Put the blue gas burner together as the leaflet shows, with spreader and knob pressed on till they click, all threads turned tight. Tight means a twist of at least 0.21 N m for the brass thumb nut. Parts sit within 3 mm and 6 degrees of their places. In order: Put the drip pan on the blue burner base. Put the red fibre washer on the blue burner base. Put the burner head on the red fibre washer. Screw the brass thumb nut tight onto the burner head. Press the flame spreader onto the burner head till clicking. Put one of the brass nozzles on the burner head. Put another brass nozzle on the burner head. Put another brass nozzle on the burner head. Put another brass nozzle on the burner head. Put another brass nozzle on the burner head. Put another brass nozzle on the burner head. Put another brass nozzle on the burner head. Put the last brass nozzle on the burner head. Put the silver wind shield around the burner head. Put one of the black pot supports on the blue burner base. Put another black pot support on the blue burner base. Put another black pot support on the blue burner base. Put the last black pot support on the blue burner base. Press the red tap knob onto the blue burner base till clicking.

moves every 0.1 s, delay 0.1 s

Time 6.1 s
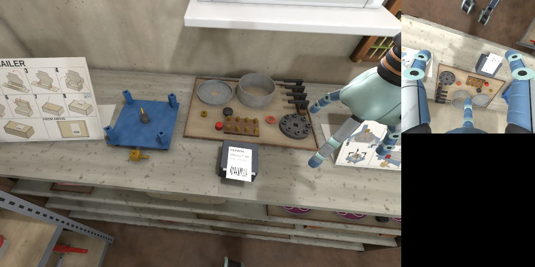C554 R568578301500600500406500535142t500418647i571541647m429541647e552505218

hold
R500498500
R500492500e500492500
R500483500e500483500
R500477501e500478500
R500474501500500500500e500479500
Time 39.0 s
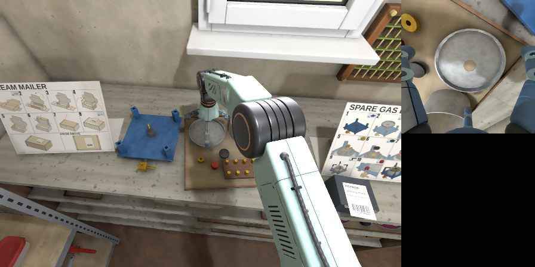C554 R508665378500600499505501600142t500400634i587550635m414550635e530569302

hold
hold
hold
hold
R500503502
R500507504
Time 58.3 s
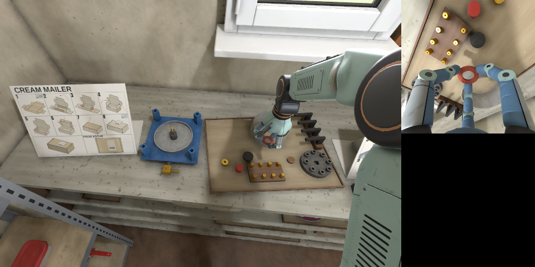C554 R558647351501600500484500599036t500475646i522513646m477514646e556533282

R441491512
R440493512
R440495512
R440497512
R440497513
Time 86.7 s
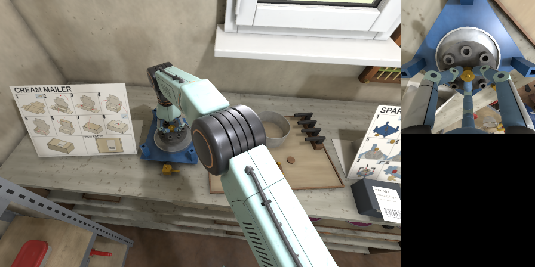C554 R472653369500600500511500401021t500481647i515509646m484509646e512568296

R500501500500549500500t500525486i475483482
R501501500500553500500
R501501500500553500500
R501501500500554500500
R501501500500553500500
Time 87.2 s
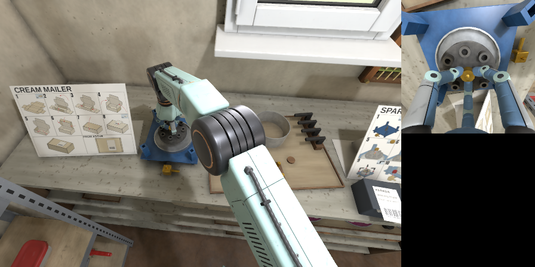C554 R472653369500600500428500431020t500482646i515509646m484509646e512569296

R501501500499554500500
R501501500499554500500
R501501500500555500500
R502501500500554500500
R502501499499553500500
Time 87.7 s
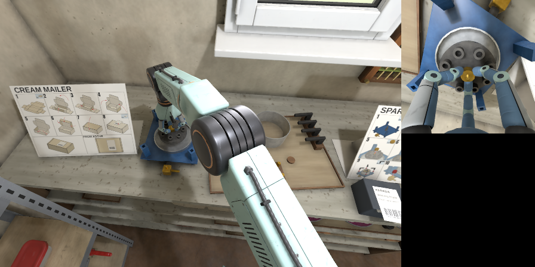C554 R472653369500600501407500536020t500482646i515509646m484510646e512569296

R501501499499553500500m526480481
R501501499500553500500
R502501499500553500500
R501501499499554500500
R501501499499554500500
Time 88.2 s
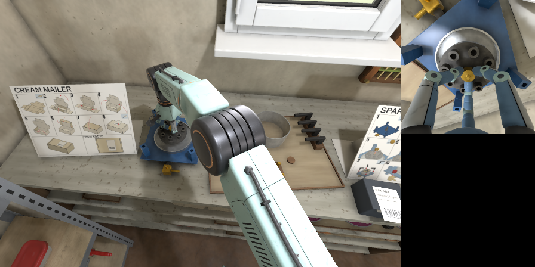C554 R472653369500600500472500596020t500482646i515509646m485510646e512569296

R501501499500553500500
R501501499500554500500
R501501499500553500500
R501501499500554500500
R501501499500553500500
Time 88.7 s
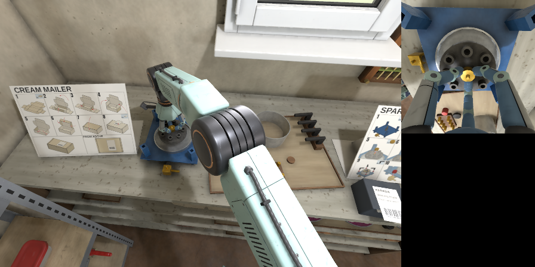C554 R472653370500600501566500575020t500482646i515509646m485509646e512569296

R501501499499554500500
R500501499499553500500
R500501499500554500500
R500501499500553500500
R500501499500553500500
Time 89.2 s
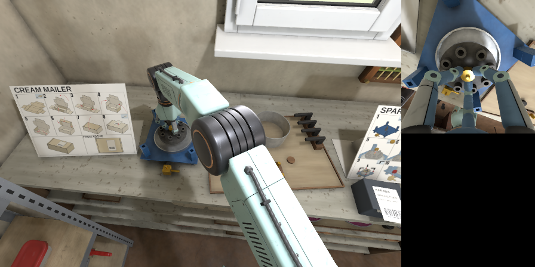C554 R472653369500600500598500482020t500481646i515508646m485509646e512569296

R500501500500553500500
R500501500500542500500
R500501500499520500500
hold
Rm525480481
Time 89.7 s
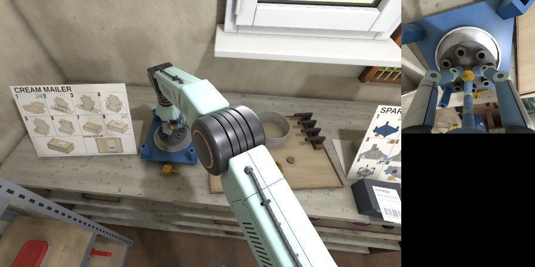C554 R472653369500600500565500424020t500482646i515509646m485509646e512569296

hold
Rt500513494i486491492m513489492
R500500500t500501500i499500500m501500500
R500499500500496499500t500498500i502501500m498501500
R500497500500488500500t500496500i504502500m497502500
R500496500500475500500t500494499i506503499m495503499
R500497500501460500500i506503500m495503500
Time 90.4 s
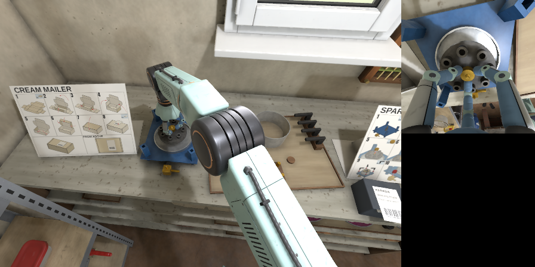C554 R472652369500600500575500434027t500478647i518511646m482510646e512569296

R500499500500450500500t500497500i504502500
R500500500500447500500
R500500500500446500500
R500500500500446500500
R500500500500446500500
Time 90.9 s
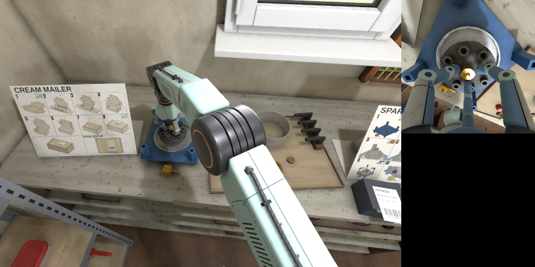C554 R472652369500600500599500513036t500474647i523513646m478513646e512568296

R500500500500447500500
R500499500500447500500
R500500500500447500500
R500500500500447500500
R500500500500446500500
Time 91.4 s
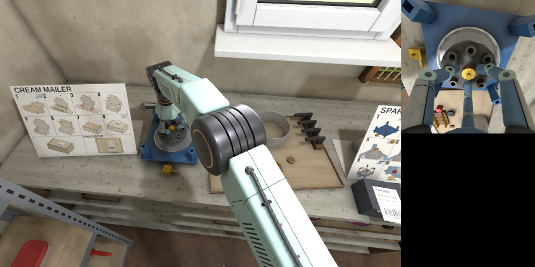C554 R472652369500600500532499595036t500474647i523513646m478513646e512568296

R500500500500446500500
R500500500499446500500
R500500500499446500500
R500500501500447500500
R500500500500446500500
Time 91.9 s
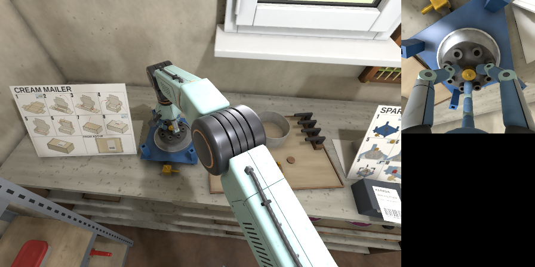C554 R472652369500600500435500576036t500474647i523513646m478513646e512568296

R500500500500446500500
R500500500500446500500
R500501500500446500500
R500501500500447500500
R500500500500447500500
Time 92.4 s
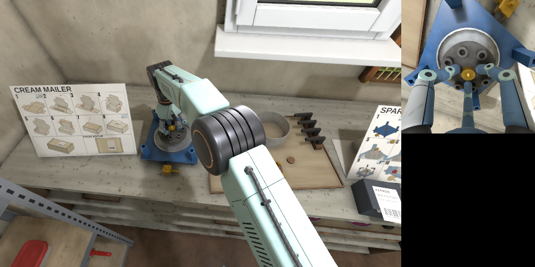C554 R472652369500600500401500485036t500474647i523513646m478513646e512569296

R500500500500446500500
R500500500500447500500
R500500500500446500500
R500500500500446500500
R500500500500446500500t500503499i497499499m503498499
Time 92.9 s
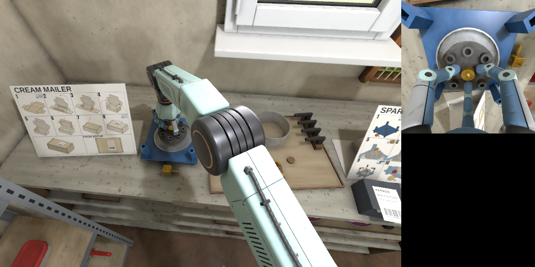C554 R472652369500600500452500412036t500474647i523513646m478513646e512569296

R500500500500446501500t500510496i488493495m512493495
R500501500500458501500t500505500i497498500m504498500
R500503500501480500500i499499501m502499501
R500504499t500499501i500500501m501500500
R500503500500500500500t500509495i488493494m514492493
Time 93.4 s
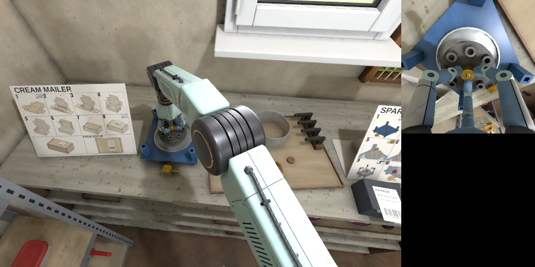C554 R472652369500600500529500404026t500479646i518510645m482510646e512569296

Rt500518491i478488487m522487486
Rt500517491
Rt500517492i480489488m522487487
R500499500500512500500t500513494i484491491m518490490
R500499500500533500500
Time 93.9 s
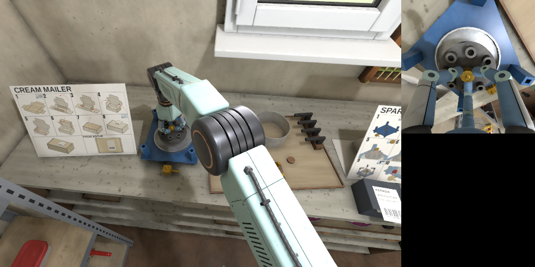C554 R472653369500600500526500404021t500481645i515508644m484509645e512569296

R500500500500546500500i484492491m517489490
R500500501500551500500t500514494i482492490m518488489
R501500501500552500500t500516492i479490488m521486487
R501500501500551500500t500518491i477488485m523485484
R501500500500551500500t500519490i476487484m525484483
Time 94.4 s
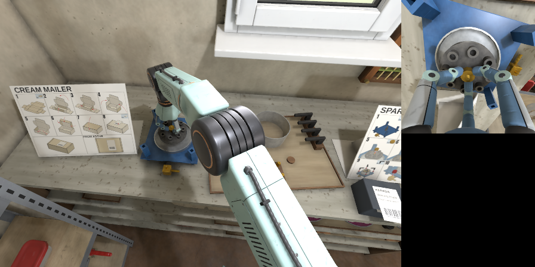C554 R472653369500600500442500418021t500481645i516508644m485510645e512569296

R501500500500551500500
R501500501499552500500i475488484
R501499501499552500500
R501500500500552500500
R501500500500551500500
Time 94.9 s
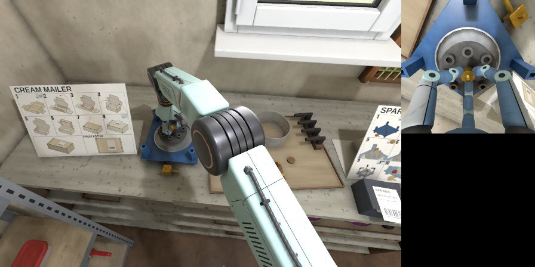C554 R472653369500600500400500502020t500482645i516508644m485510645e512569296

R501499500500552500500m524483483
R501500500500551500500
R501500500499551500500
R501499500499551500500
R501500500500551500500
